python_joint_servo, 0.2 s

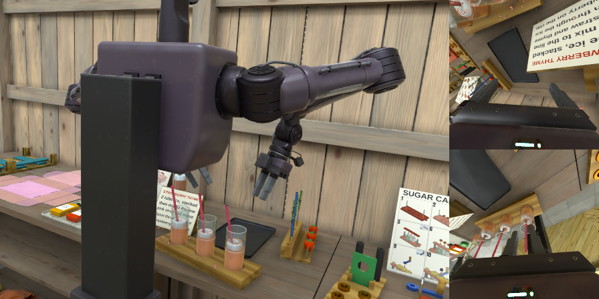R joints 112 45 -125 120 -60 28 11, 331 -141 242, -36 21 -91, -49 -87 -1, 26. L joints 57 65 -76 110 -49 -1 101, 466 151 186, 21 -53 -82, 47 79 -39, 110. Torso joints 870. Base. Camera -614 -506 570, 87 46 -19, 48 -88 7
right.servo_j([1.952, 0.791, -2.188, 2.088, -1.055, 0.486, 0.194])
right.gripper.move(0.026)
left.servo_j([0.992, 1.130, -1.319, 1.927, -0.850, -0.017, 1.771])
left.gripper.move(0.110)
torso.move(0.870)
base.move(0.000, 0.000, 0.000)

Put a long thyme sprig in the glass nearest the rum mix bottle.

right.servo_j([1.961, 0.813, -2.205, 1.937, -1.072, 0.552, 0.155])
left.servo_j([0.992, 1.131, -1.318, 1.930, -0.850, -0.018, 1.772])
